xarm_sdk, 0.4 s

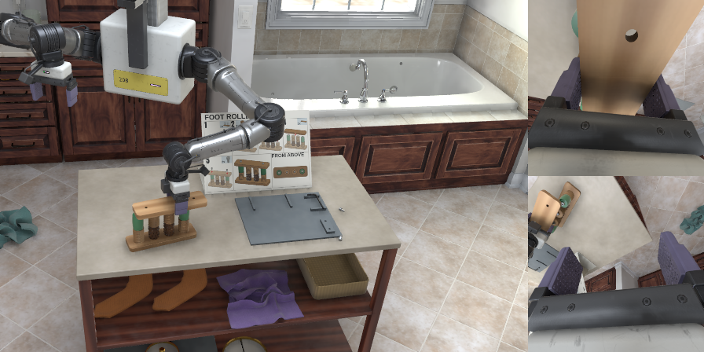R 590 -49 509, 0 0 -100, 0 -100 0, 94. L 503 283 159, 1 0 -100, 79 62 1, 70. Base. Camera 1970 786 1281, -83 -13 -54, -21 97 9
right.set_servo_cartesian([589.8, -48.9, 509.4, 180.0, 0.0, 0.0])
right.set_gripper_position(850)
left.set_servo_cartesian([503.5, 283.4, 158.9, 179.5, 0.0, 128.0])
left.set_gripper_position(632)
base.move(0.0, 0.0, 0.0)

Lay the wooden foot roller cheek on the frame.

right.set_servo_cartesian([589.7, -48.7, 509.7, 180.0, 0.0, 0.0])
left.set_servo_cartesian([487.9, 247.9, 142.4, 179.7, 0.1, 127.9])
left.set_gripper_position(524)
base.move(0.1, -0.1, 0.0)
